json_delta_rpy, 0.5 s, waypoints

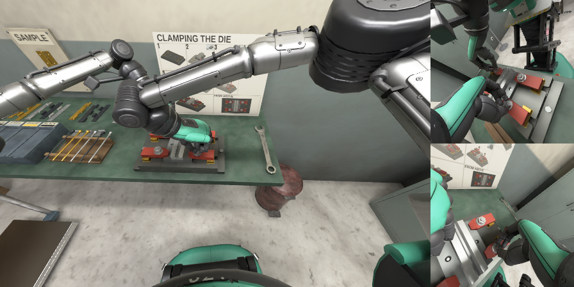R 413 18 88, 0 0 -100, 36 -93 0, 4, tips 13 40 123, 24 60 125, 6 58 124, -10 42 58, -22 41 53. L 513 130 88, 1 -1 -100, 63 78 0, 3, tips 15 -38 123, 23 -58 125, 6 -54 123, -10 -42 60, -21 -40 55. Base. Camera 142 -8 427, 64 -7 -76, -9 -100 1

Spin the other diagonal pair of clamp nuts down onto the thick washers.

{"right": {"position": {"x": 1.0, "y": 0.4, "z": -3.2}, "rotation": {"roll": -0.2, "pitch": 0.1, "yaw": 0.2}, "grip": 0.10, "thumb": {"thumb_x": -0.6, "thumb_y": -2.4, "thumb_z": -0.3}, "index": {"index_x": -0.2, "index_y": 2.5, "index_z": 0.4}, "middle": {"middle_x": 0.0, "middle_y": 3.7, "middle_z": -0.4}, "ring": {"ring_x": -0.1, "ring_y": 0.2, "ring_z": 0.4}, "little": {"little_x": 0.4, "little_y": 0.0, "little_z": -0.1}}, "left": {"position": {"x": -0.2, "y": 0.6, "z": -4.6}, "rotation": {"roll": 0.1, "pitch": 0.3, "yaw": 0.0}, "grip": 0.29, "thumb": {"thumb_x": -0.1, "thumb_y": 12.9, "thumb_z": 1.4}, "index": {"index_x": 0.0, "index_y": -9.7, "index_z": 0.9}, "middle": {"middle_x": 0.4, "middle_y": -16.1, "middle_z": 2.9}, "ring": {"ring_x": 0.1, "ring_y": 0.3, "ring_z": 4.1}, "little": {"little_x": 0.5, "little_y": 1.1, "little_z": 3.9}}, "base": {"forward": 0.1, "left": 0.1, "turn_left": 0.0}}
